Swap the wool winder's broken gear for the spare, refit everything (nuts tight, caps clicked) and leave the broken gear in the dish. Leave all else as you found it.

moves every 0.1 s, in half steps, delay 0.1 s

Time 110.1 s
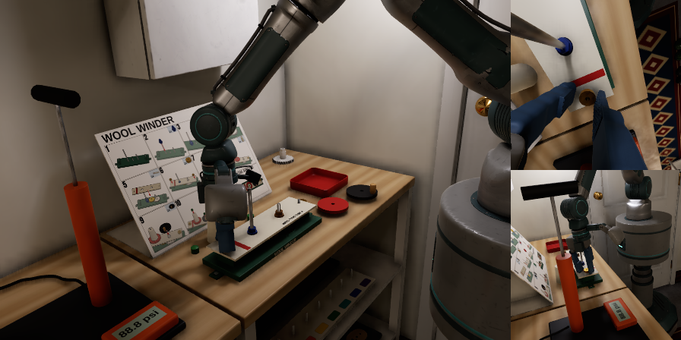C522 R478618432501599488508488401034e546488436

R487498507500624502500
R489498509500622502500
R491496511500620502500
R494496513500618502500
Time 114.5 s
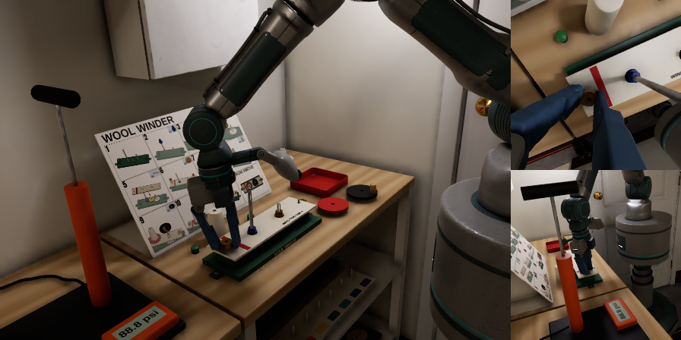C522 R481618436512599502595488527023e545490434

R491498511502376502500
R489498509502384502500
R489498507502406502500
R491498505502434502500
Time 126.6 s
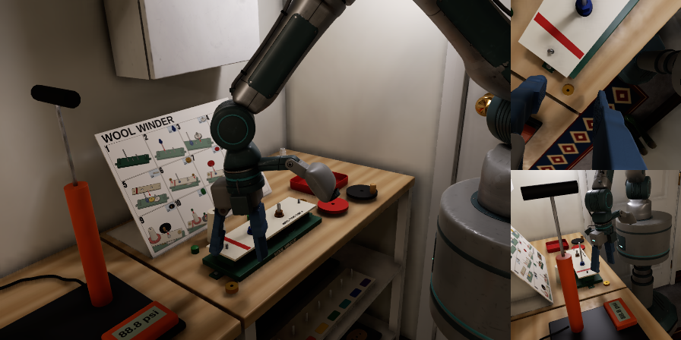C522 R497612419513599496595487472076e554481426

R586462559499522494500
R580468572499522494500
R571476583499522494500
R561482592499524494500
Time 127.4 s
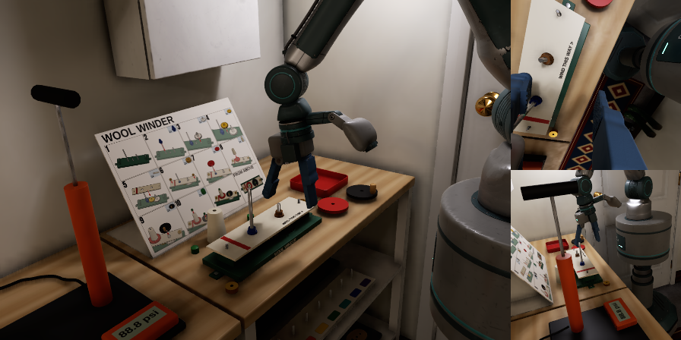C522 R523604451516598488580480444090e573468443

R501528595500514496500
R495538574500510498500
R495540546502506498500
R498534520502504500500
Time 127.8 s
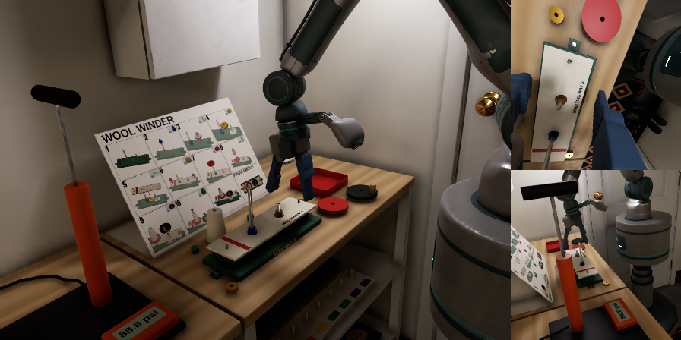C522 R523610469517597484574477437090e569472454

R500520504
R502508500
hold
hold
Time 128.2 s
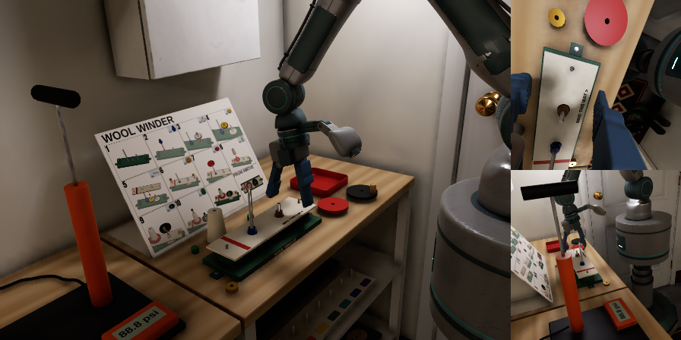C522 R522614470517597485574477436090e565475457

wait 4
R502498500
hold
hold
R502506500
R500514500
R500526500
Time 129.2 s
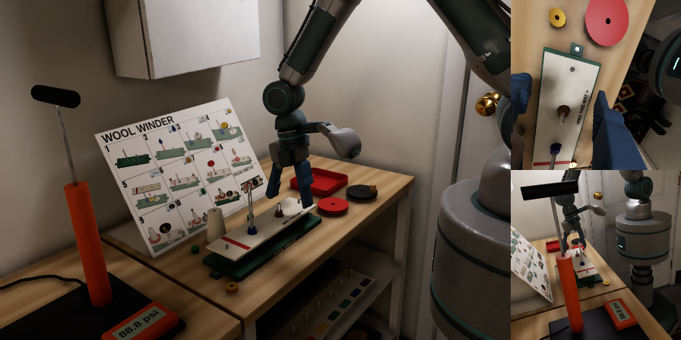C522 R522615470517597485574478436090e565476457

R502530498
R504526498
R502516500
R500508502
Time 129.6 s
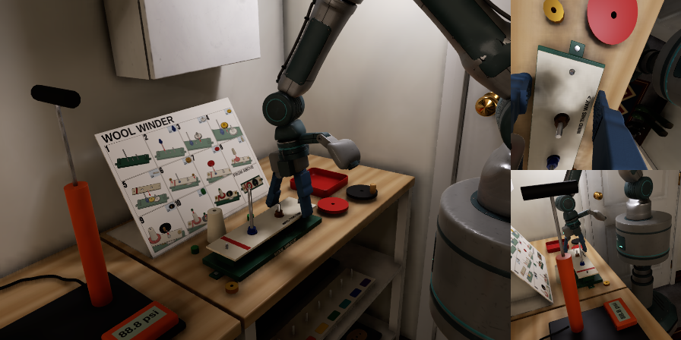C522 R522621470517597485574478436090e561479458

R500502504
hold
hold
R502498500500498500482
hold
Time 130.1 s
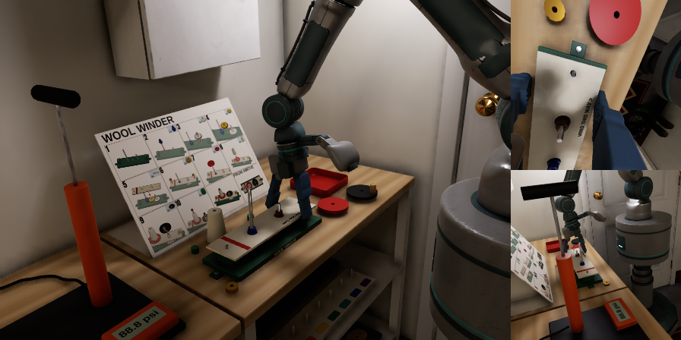C522 R522622470517597485574478436090e560480459

R502498500500500500500
hold
hold
hold
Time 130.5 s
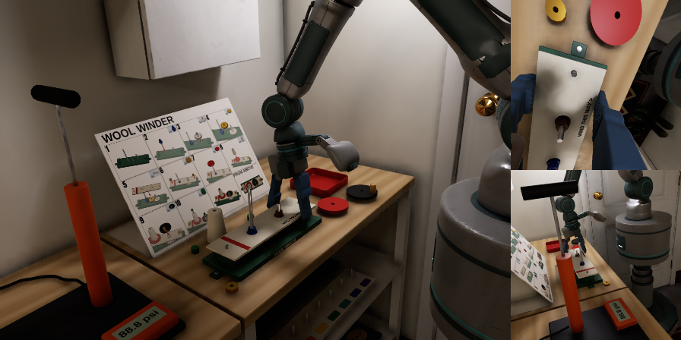C522 R522622470517597485574478436084e560480459

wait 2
R502486500
R502470500
R502450498
R502434498
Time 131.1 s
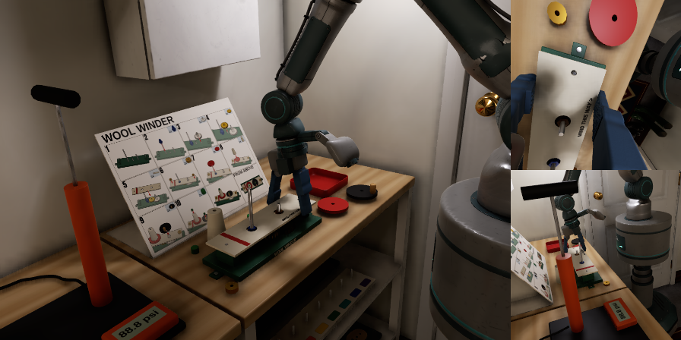C522 R522618470517597485574477436084e562479458

R502424500
R502420500
R502420500
R502420500
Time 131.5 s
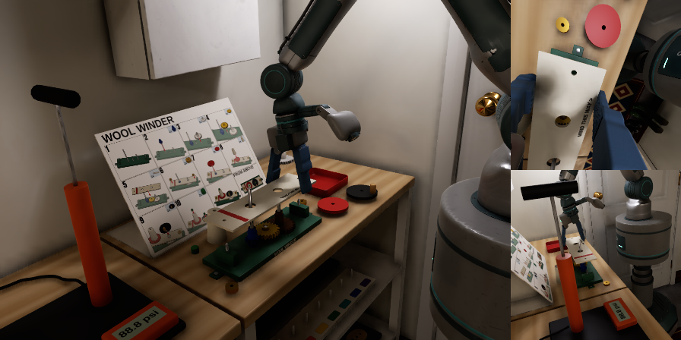C522 R522603470517597485574478436084e570472455

R502422500
R500424496
R493434477500508500500
R483448454500516500500
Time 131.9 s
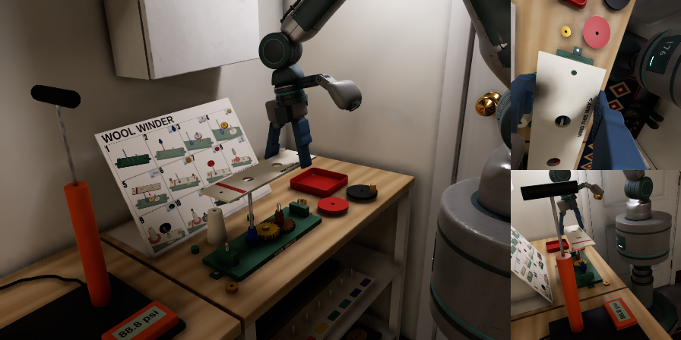C522 R521588470517597485574478436084e579466451

R470468428500524500500
R463486409498530502500
R458498400498536502500
R458506398498540504500
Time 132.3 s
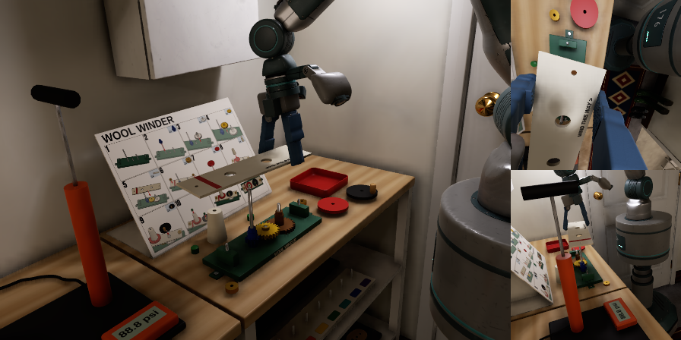C522 R515583455515597484560478423084e580464445

R458512400498542504500
R458516400496544503500
R458520400496548503500
R457524402498550504500
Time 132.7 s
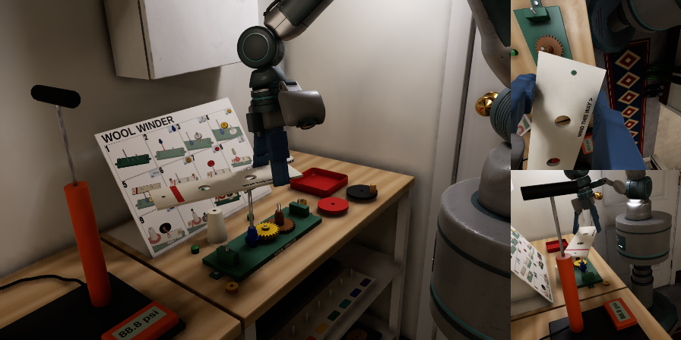C522 R505586434509597480534478409084e576466439

R457526404498552504500
R459530404498552504500
R459534406498550504500
R461540407500550504500
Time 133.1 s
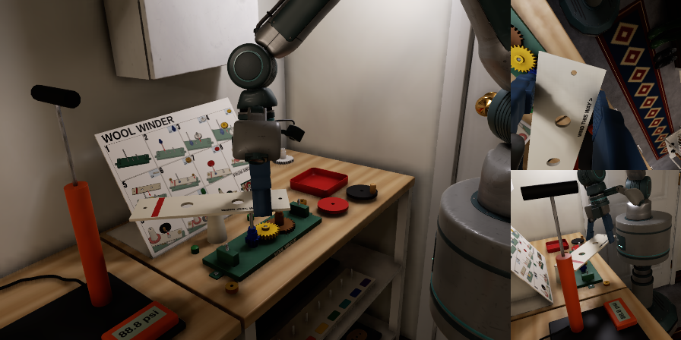C522 R496592415501598478499478402084e571468432

R458544410498550504500
R460548413498548504500
R464554417498544504500
R465560419500542504500
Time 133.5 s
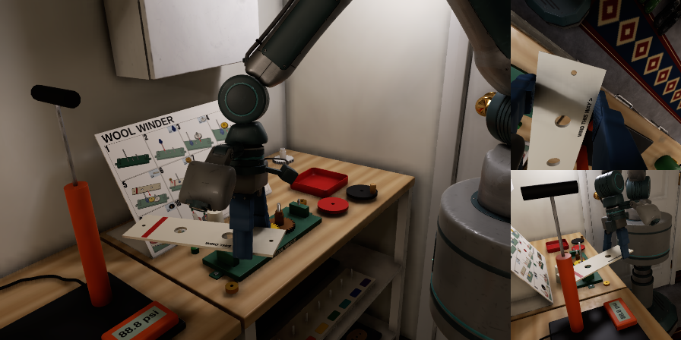C522 R488602396493598479466478409084e563474423

R468570428500540504500
R471578438500536504500
R481584455500530502500
R489582473500522502500
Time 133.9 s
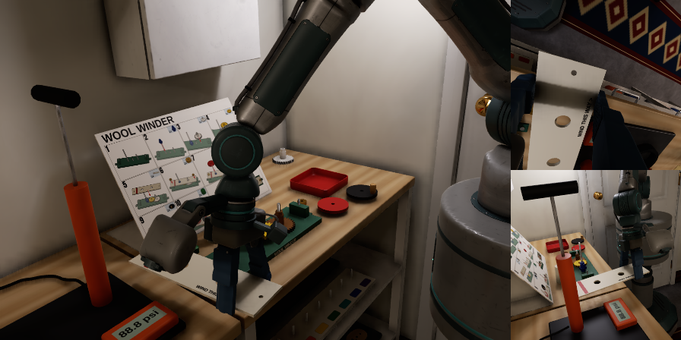C522 R481617382488598482442478421084e554483414

R495568489500512502500
R498548498
R502528502
R504518502502500502500
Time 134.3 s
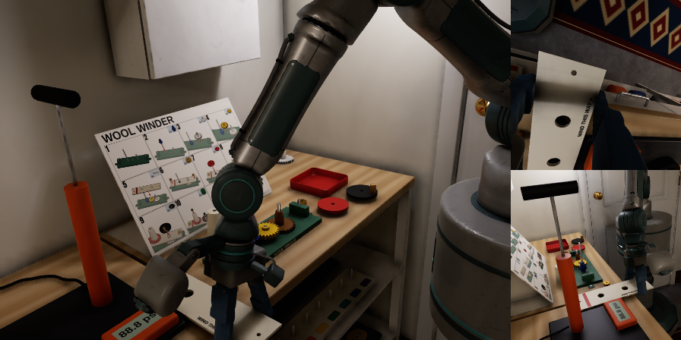C522 R480630380486597482437478426084e547492409

hold
hold
hold
R502498500
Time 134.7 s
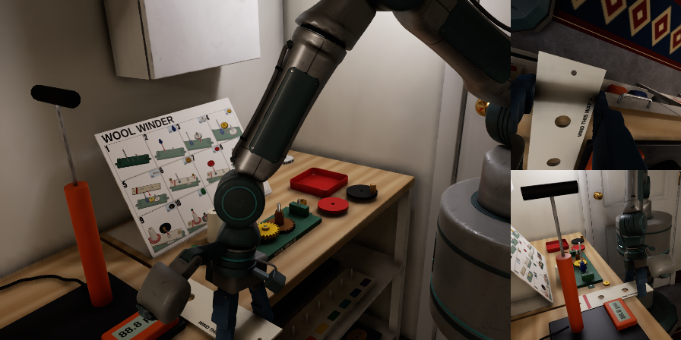C522 R480632380486597483437478426084e545493409

R502498500500500500510
hold
hold
hold
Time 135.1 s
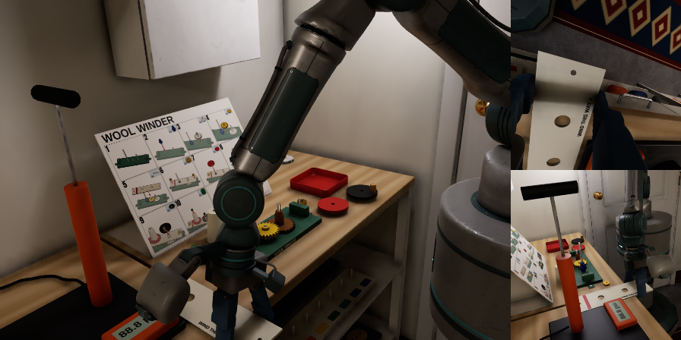C522 R480632380486598483437478426090e545494409

hold
R500494498
R500492498
R500486498
R502480500
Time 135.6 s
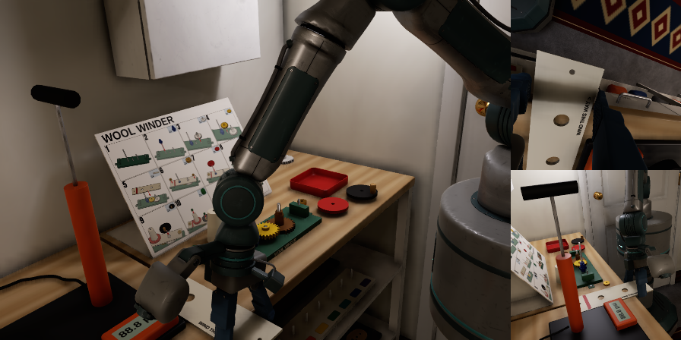C522 R480632380486597483437478426090e545493409

R502466500
R506454501500500502486
R523438507502490502500
R547432514504480502500
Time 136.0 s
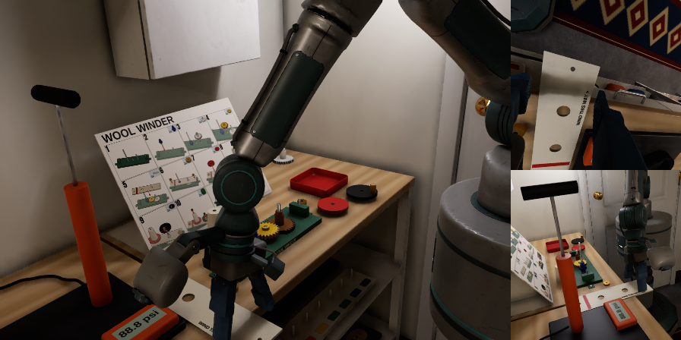C522 R480625380485597483437477426090e548490410

R569436526505470505500
R584448536505464507500
R589458547507456507500
R586464555507452507500
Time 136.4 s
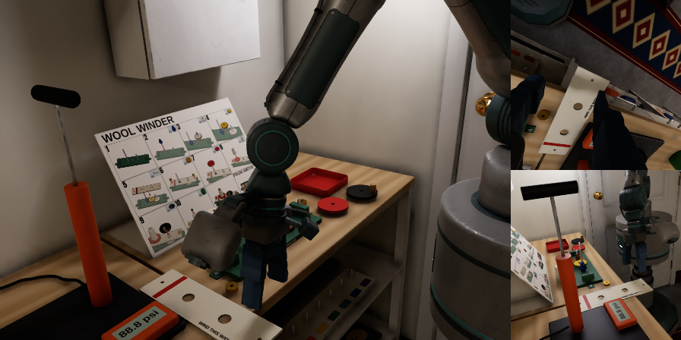C522 R494613385485597483456478413076e560477414

R581470566505450507500
R576474576505448509500
R566478585505446511500
R554482591505444511500
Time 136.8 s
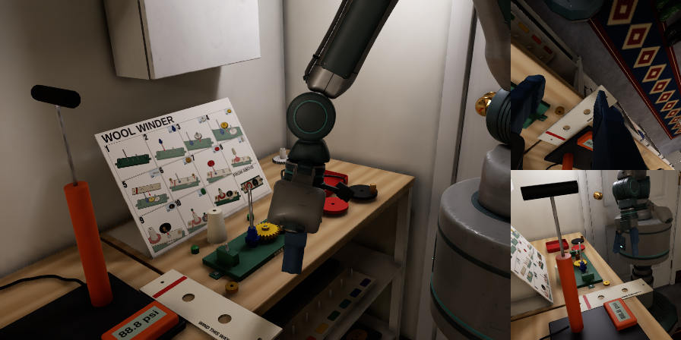C522 R510607399484597481492479402076e573468422

R539488597503442510500
R524492604501444510500
R509498606501446510500
R495502606501448510500
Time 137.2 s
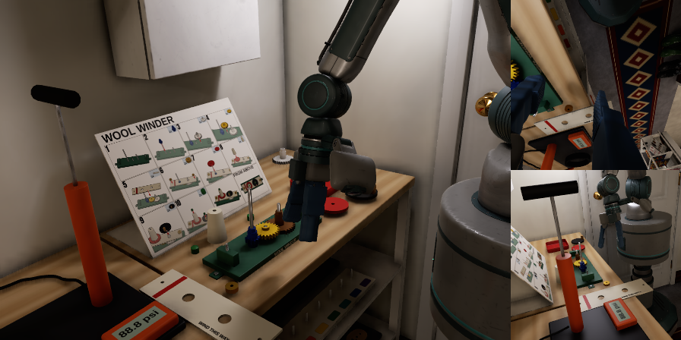C522 R517604419485596475533481408076e580464432

R481506605499450508500
R469510603499452508500
R460518598499456506500
R455524587497462506500
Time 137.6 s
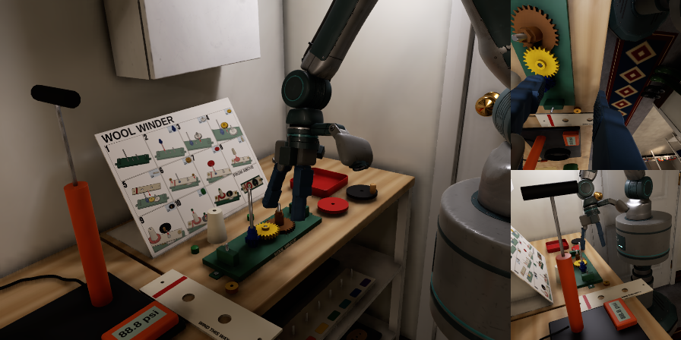C522 R513606440488594468564483426076e575467444

R459532570497472506500
R468538551500480504500
R483534526502490502500
R495524507
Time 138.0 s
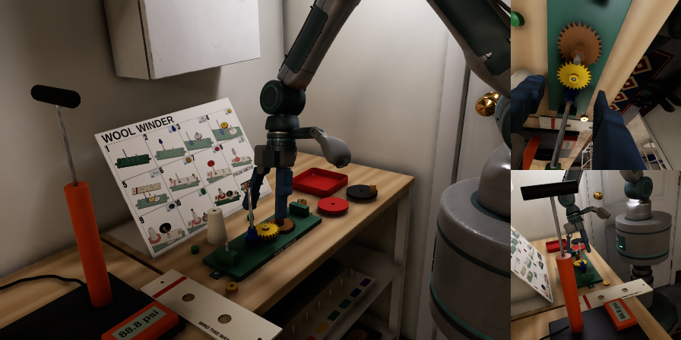C522 R505613453493593464578483440076e564476455

R502512500
hold
hold
hold
hold
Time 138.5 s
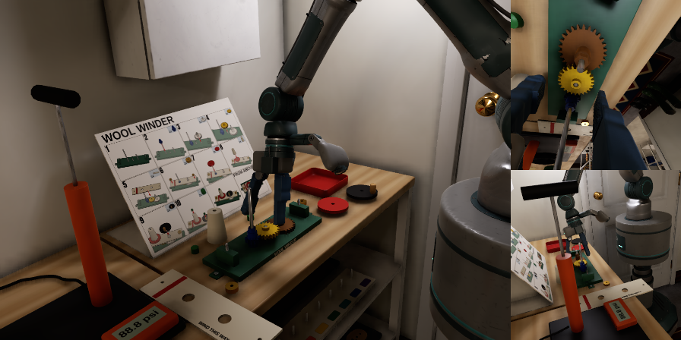C522 R504616453492593464578484440076e562478456

R502506500
R502516500
R502530500
R502536500
R502532500
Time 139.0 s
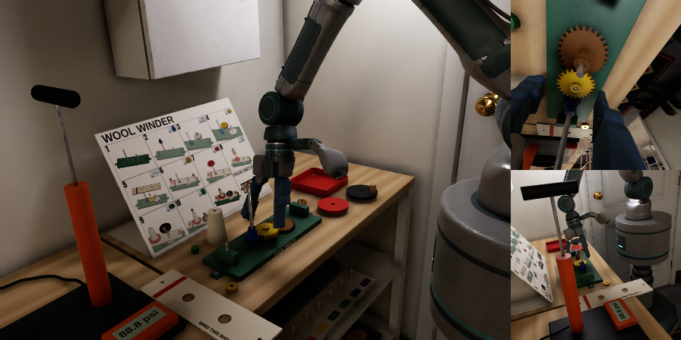C522 R504619453492593465578484440076e559480457

R502520500
R500508502
R500502504
R500498504
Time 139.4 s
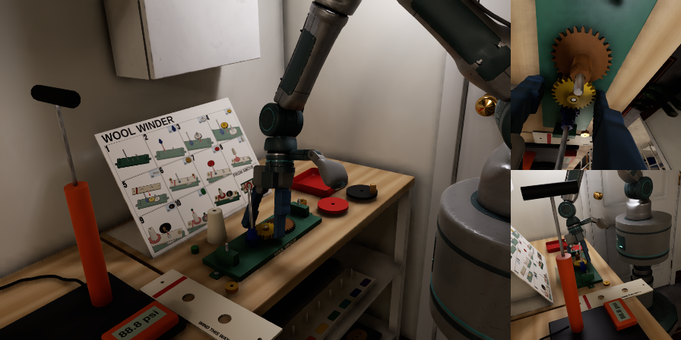C522 R504625453492593464578484440076e556483458

hold
hold
R502498500500500500475
hold
hold
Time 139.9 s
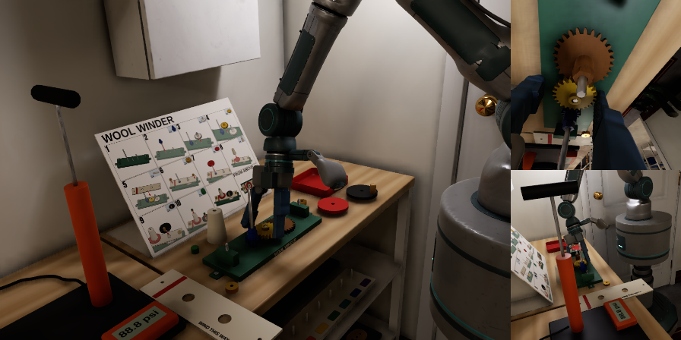C522 R504625453492593464578483440076e556483458

hold
hold
hold
hold
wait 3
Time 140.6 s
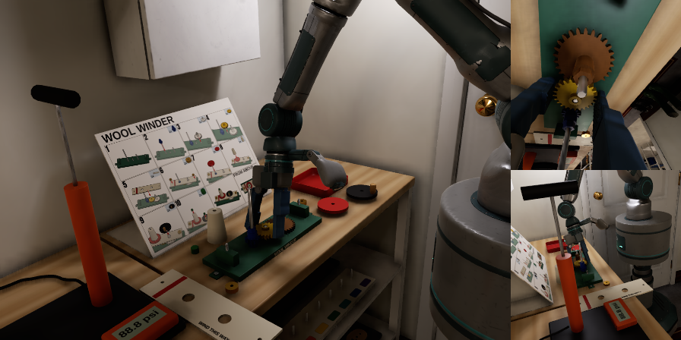C522 R504625453492593465578484440063e556483458

R502488500
R502478500
R502462500
R502448500
R502438500
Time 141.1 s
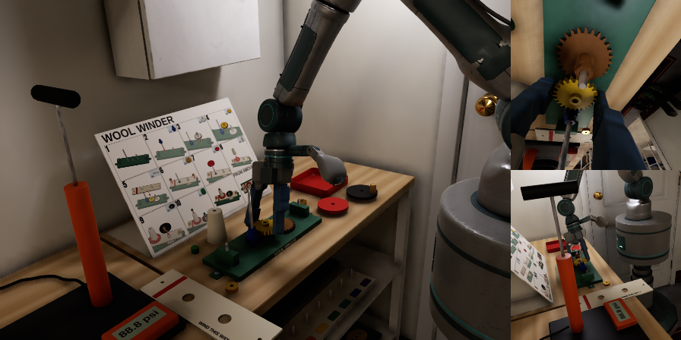C522 R504621453492593464578483440063e558481458

R502434504500502500500
R499440526500518500500
R494448552500540500500
R488470579498560502500
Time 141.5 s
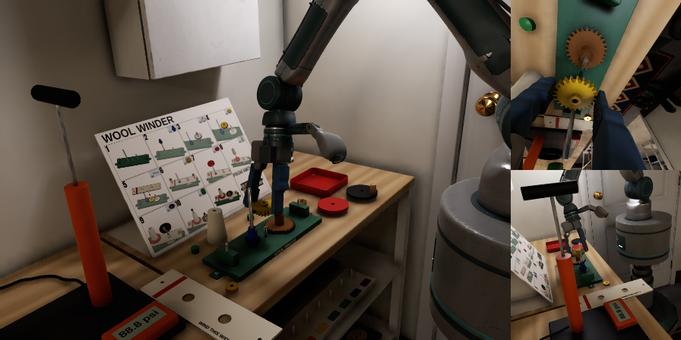C522 R503609455491593465575484436063e566475455

R485492593500572502500
R485512595500580502500
R485522591502582500500
R485534589502582500500
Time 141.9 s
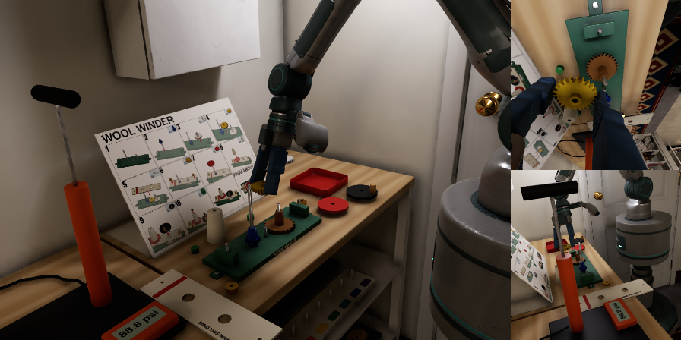C522 R500606473475593473537483409063e570473461

R486544585502580502500
R489560571502570502500
R494572552502556502500
R497566528502534500500
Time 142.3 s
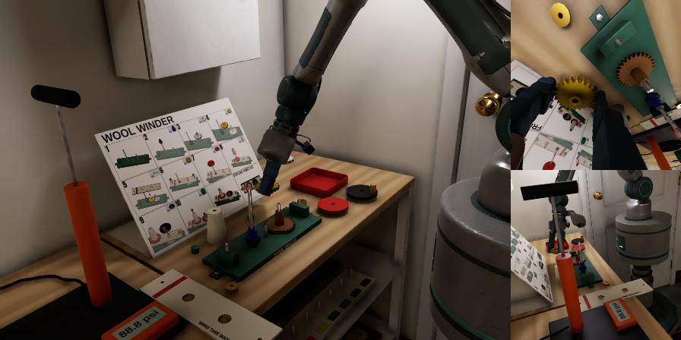C522 R497616490465593490483483403063e567478467

R501550510
R502530500
R502518498
R502508498
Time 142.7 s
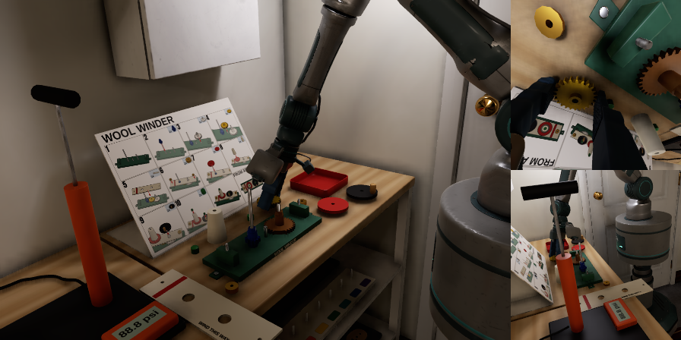C522 R497627494464593496469483406063e561484471

hold
hold
hold
R502498500500500500513
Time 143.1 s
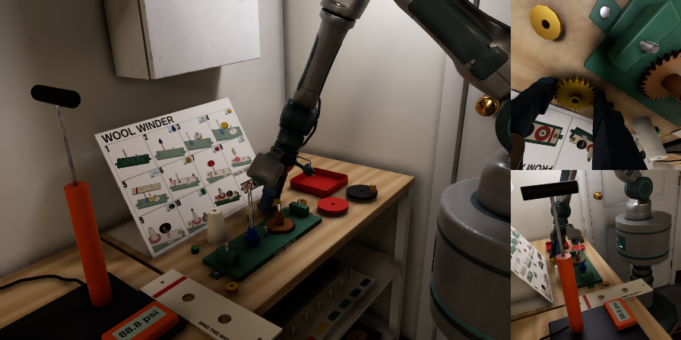C522 R497628493464593496469484406063e561485471

hold
hold
hold
hold
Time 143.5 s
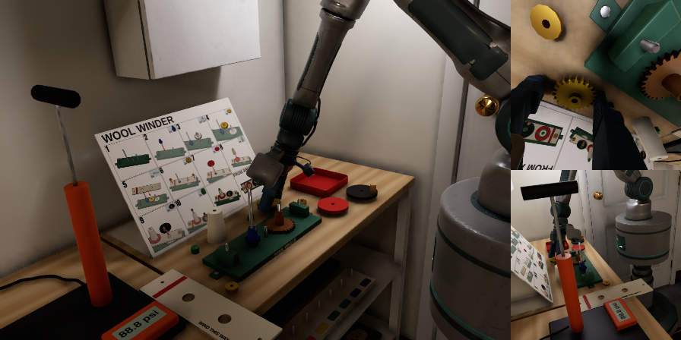C522 R497628494464593496469484406076e561485471

R502496496
R502492496
R501484494
R500476496
R500460496
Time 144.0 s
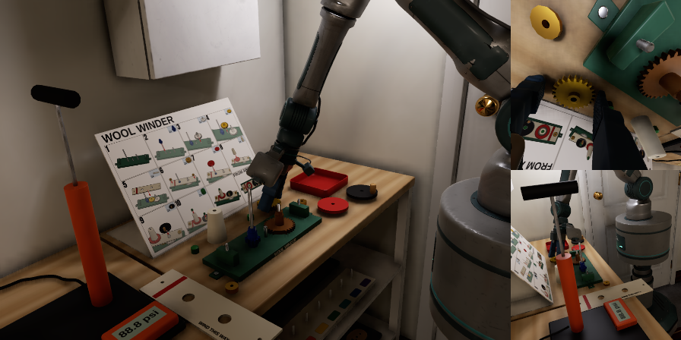C522 R497627493464593496469484406076e561484471

R502446496500496500460
R508434483501474494500
R518432470504450486500
R523444456509434479500
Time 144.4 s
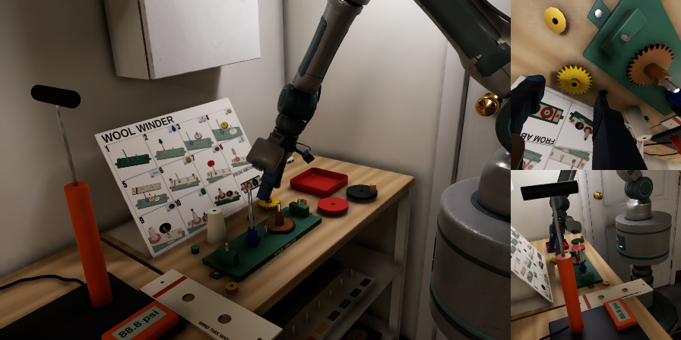C522 R497617491465594494475484404073e566478467

R528458449511428477500
R529472445513424479500
R529480443515424480500
R529488441518424482500
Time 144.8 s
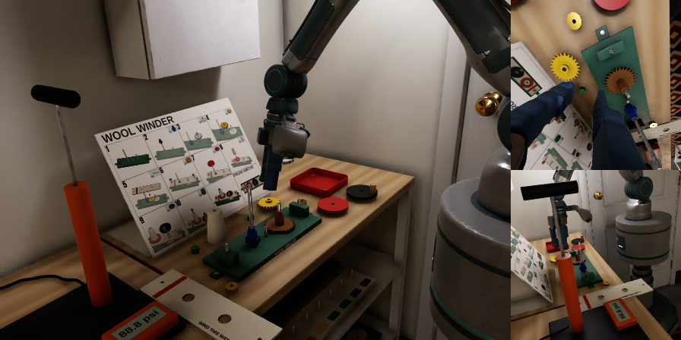C522 R502608482483598488522492403036e569474460

R529494439520426486500
R529510443517436490500
R524524453515450494500
R513548473509470495500
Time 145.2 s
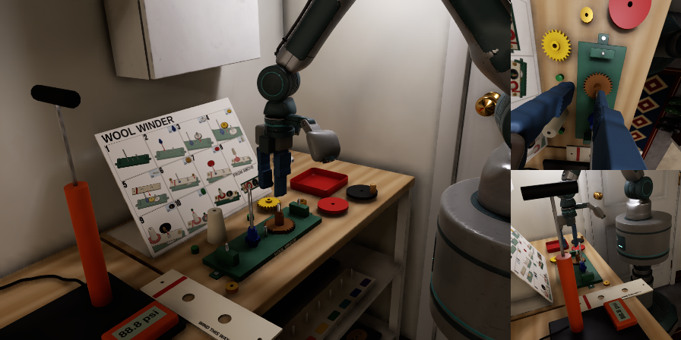C522 R507608470497600497566499425036e569472451

R505562491
R502564500
R504552500
R504534498
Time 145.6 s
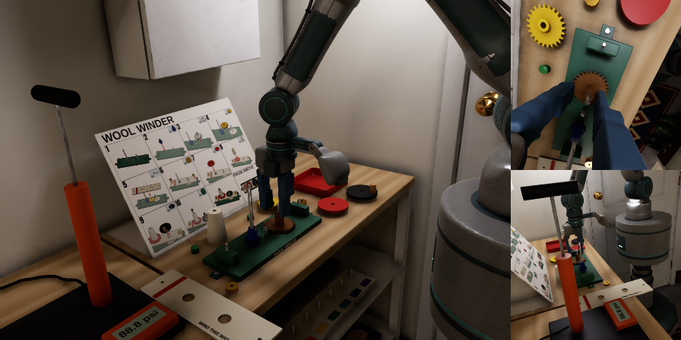C522 R508619467500600500576500435036e561477451

R502522498
R500510502
R498502504500500500473
hold
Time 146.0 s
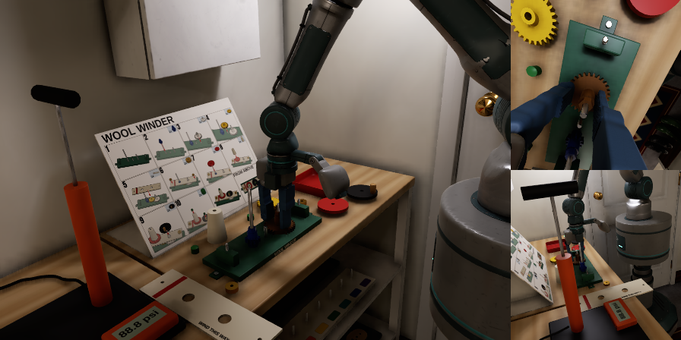C522 R509625467500600500576500435036e558480452

R500498502
hold
hold
hold
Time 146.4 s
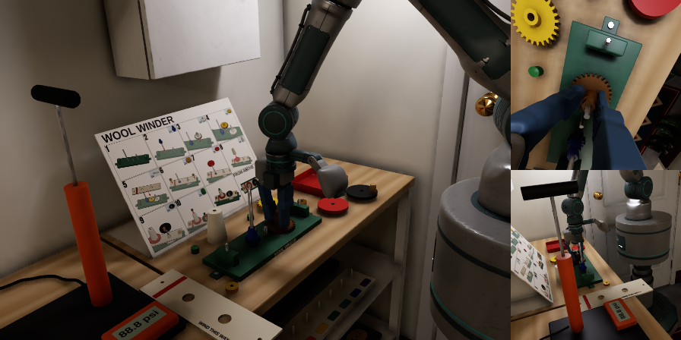C522 R508625467500600500576500435021e558480452

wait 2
R502484500
R502464500
R504438500
R504420500
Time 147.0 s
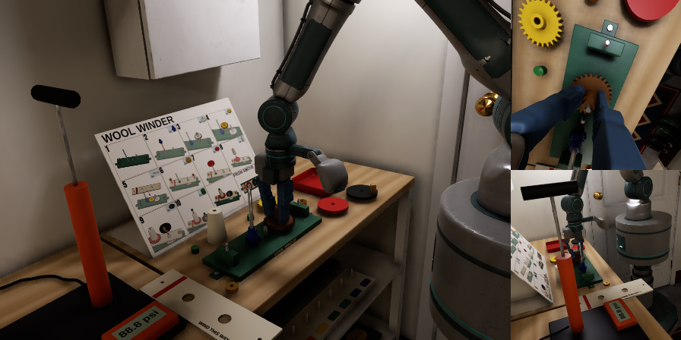C522 R508621467500600500576500435021e559478452

R504410500
R505410505500502500500
R513420522500510500500
R523432543500518500500
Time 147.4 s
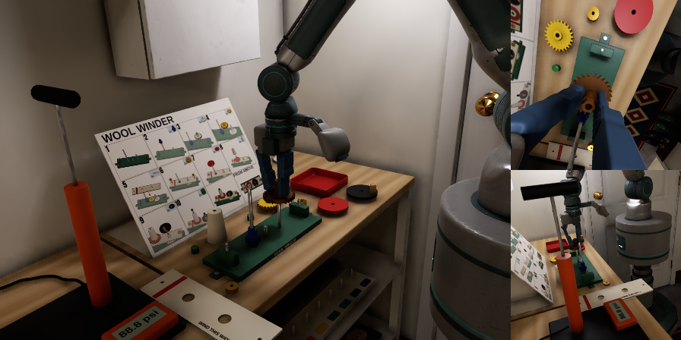C522 R508603468500600500575500434021e570470449

R534454569500526500500
R542472586500534500500
R545486594500540500500
R547494596500544498500
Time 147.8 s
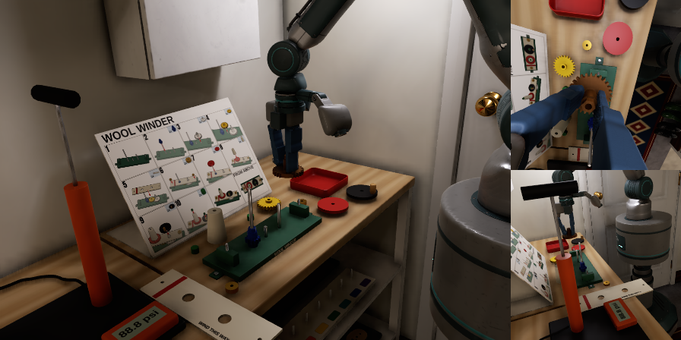C522 R515595482499600499560500420021e579466452

R549502597502546498500
R549508595502546498500
R547514594502546500500
R545520594502548500500
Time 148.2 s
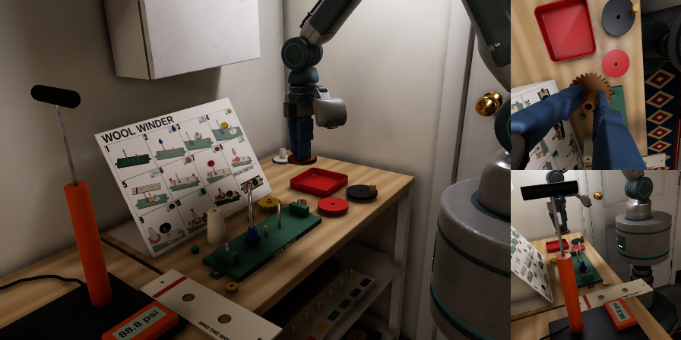C522 R525596501500600499531499405021e582467460

R545528592502546500500
R544536588502544498500
R540546583502540500500
R535554575502536500500
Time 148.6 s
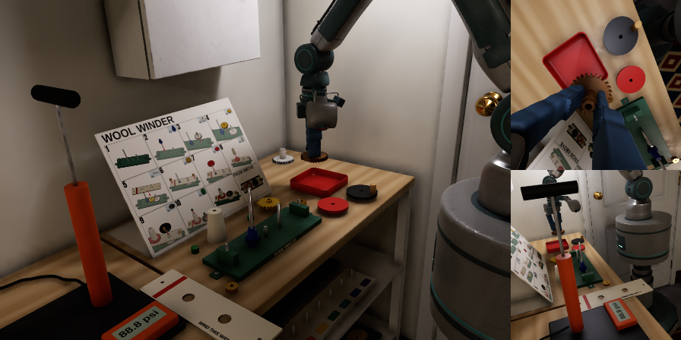C522 R534603520500600499499499400021e583471471

R528560552502526500500
R517560530502518500500
R507548511502510500500
R502530502
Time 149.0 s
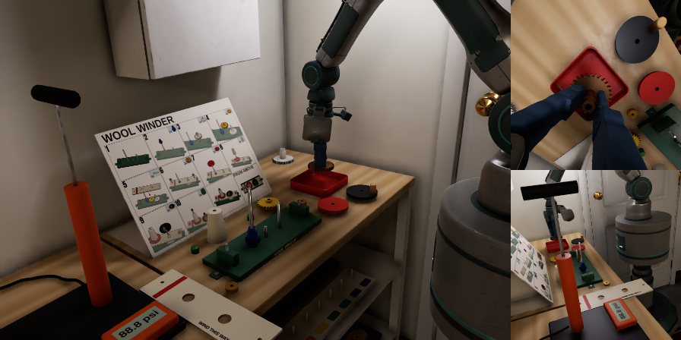C522 R538615530500600499482499402021e580477482

R500512498
hold
hold
hold
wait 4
